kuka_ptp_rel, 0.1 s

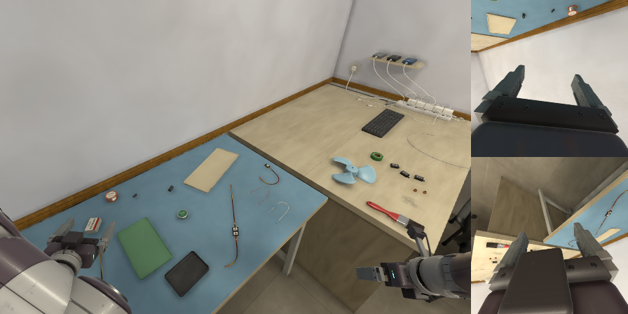R joints 38 0 29 122 57 28 81, 359 -305 213, 39 20 -90, -21 97 12, 94. L joints 77 5 35 131 -61 -68 -6, 313 475 285, 91 31 -29, -24 94 24, 94. Torso joints 753. Base. Camera 25 19 821, 77 14 -62, 18 -98 0

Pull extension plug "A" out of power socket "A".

SET_base({forward 0.1, left 14.5, turn_left -1.52})
